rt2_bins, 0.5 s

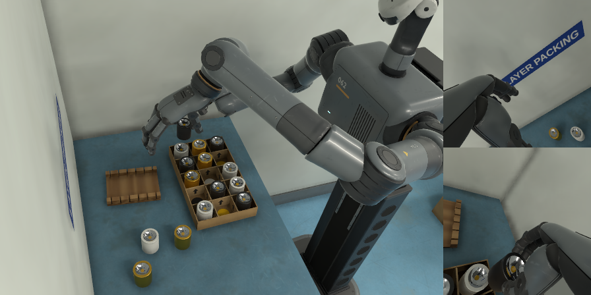R 440 -421 165, 1 -1 -100, 65 -76 1, 45, tips 17 16 124, 26 77 125, 6 77 125, -13 41 58. L 620 -19 534, 0 0 -100, -100 0 0, 96, tips 17 13 122, 29 -106 123, 6 -107 125, -18 -107 121. Base. Camera 841 611 1186, -34 -61 -71, -91 39 9

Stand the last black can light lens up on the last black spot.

0 140 220 121 129 128 131 173 128 128 128 128 128 128 128 128 128 128 129 127 128 128 128 128 128 128 0 128 128 128 128 128 128 128 128 128 128 128 128 128 128 128
